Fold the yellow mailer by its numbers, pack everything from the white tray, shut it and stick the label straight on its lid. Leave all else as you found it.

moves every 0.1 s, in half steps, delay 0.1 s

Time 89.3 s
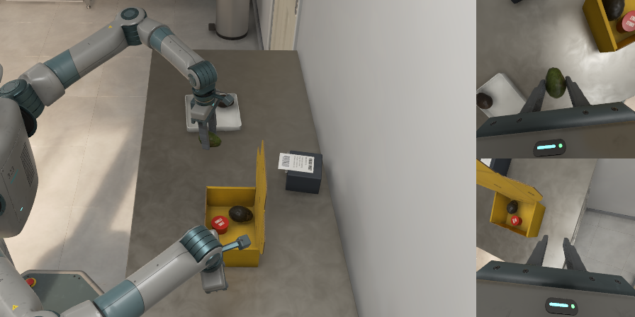C544 R500781440517591537518534408040e419731366 L489796572509600502464505407052e428725632

L527490319500518494500e586488373
L527490319500518494500e582492363
L527490317500518494500e575490354
L527490317498516494500e567494350
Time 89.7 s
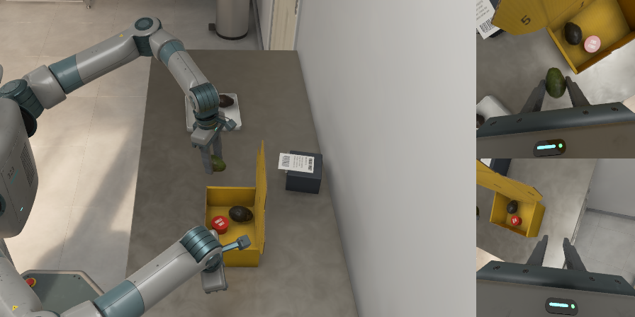C544 R500782439517591537518534408040e419731366 L493795546511599502456506410052e438723617

L527492319e559496341
L526492321e552502335
L524500325e544512330
L521534343e535530346
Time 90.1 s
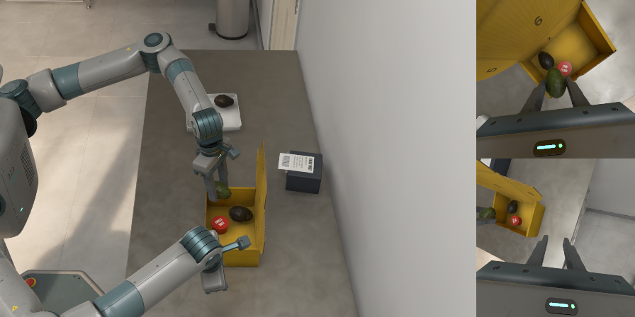C544 R500781439517591537518534408040e419730366 L498794514513599501450507414052e449722585

L518574371e530554368
L511612416e523572413
L506628458e519580449
L503616488
